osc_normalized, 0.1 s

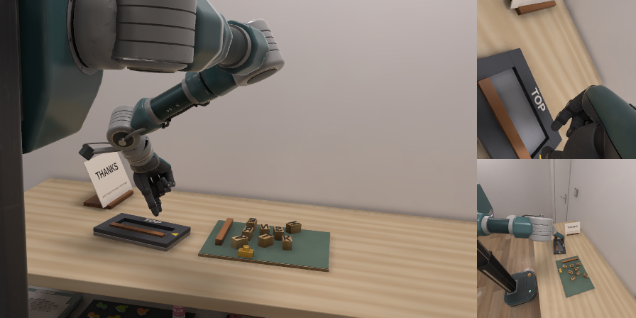R 543 -17 923, -7 -35 -93, 98 12 -12, 12, tips 15 28 124, 16 66 126, 6 43 74, -10 40 66, -21 39 60. Base. Camera -622 -398 1363, 95 16 -25, 18 -98 5

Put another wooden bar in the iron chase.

[0.016, -0.045, -0.002, -0.006, -0.021, 0.111, 0.75, 0.000, 0.000, 0.000, 0.000, 0.000, 0.000, 0.000, 0.000, 0.000, 0.000, 0.000, 0.000, 0.000, 0.000, 0.000, 0.000, 0.000, 0.000]
